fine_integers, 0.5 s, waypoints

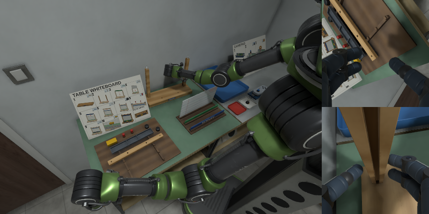R 650 -370 114, -37 -64 -67, -88 48 3, 34, tips 0 -26 146, 12 24 146, -12 25 147. L 473 496 179, 29 -54 -79, -21 77 -61, 37, tips 0 28 145, 12 -27 146, -12 -27 146. Base. Camera 183 557 874, 40 -55 -73, -80 -60 1
64950,-36986,11429,12208,-20188,5063,3379,0,-2617,14551,1151,2443,14625,-1151,2501,14696,47330,49586,17897,-4421,27494,-9068,3745,0,2800,14525,1151,-2655,14613,-1152,-2655,14613,0,0,0

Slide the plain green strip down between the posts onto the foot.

65427,-35985,12367,12203,-20265,5129,2615,0,-2167,14551,1152,2093,14725,-1151,1951,14696,47336,49569,17899,-4421,27494,-9071,3751,0,2826,14531,1151,-2690,14621,-1152,-2689,14621,4,14,5
